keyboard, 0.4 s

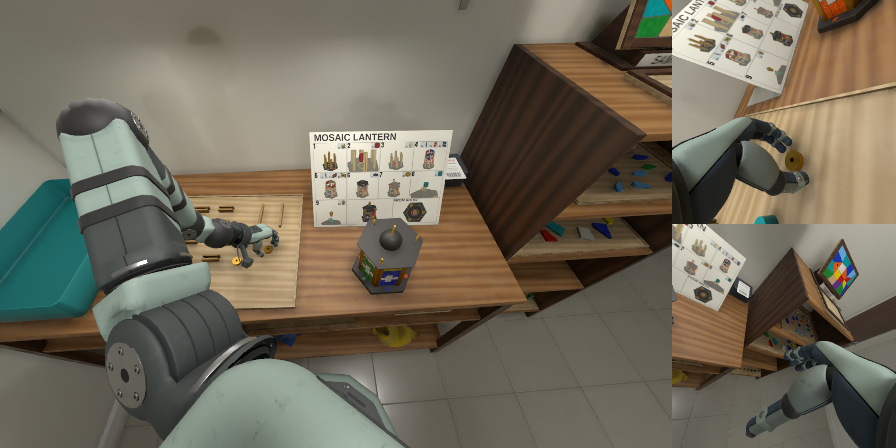R 403 262 82, 1 100 0, 55 -1 84, 81, tips 13 -10 103, 18 89 104, 3 90 105, -11 90 102. L -209 656 405, 0 100 -1, -61 -1 -79, 38, tips 13 -14 105, 20 -64 105, 5 -65 105, -8 -34 55. Base. Head 33 53. Camera 684, 0 80 60, 100 0 0

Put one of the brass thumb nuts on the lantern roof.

L> d2 s1 x1
